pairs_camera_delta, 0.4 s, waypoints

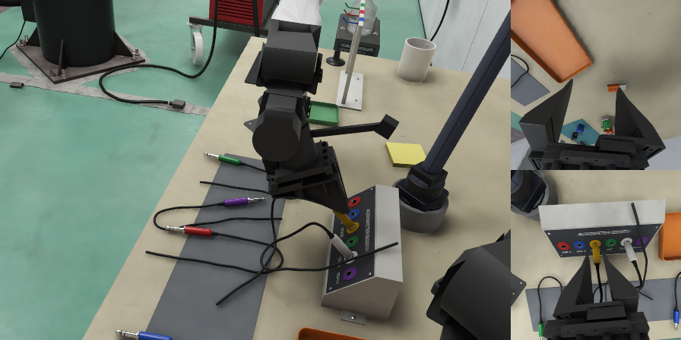R 133 48 750, 32 83 46, -7 50 -86, 24. L 158 258 435, -9 80 59, 59 52 -61, 75. Camera 582, 9 -79 -61

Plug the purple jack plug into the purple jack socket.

R: position x=-45 y=-37 z=-15 rotation rx=-0.8 ry=-3.8 rz=-1.2 | L: position x=+0 y=+0 z=+0
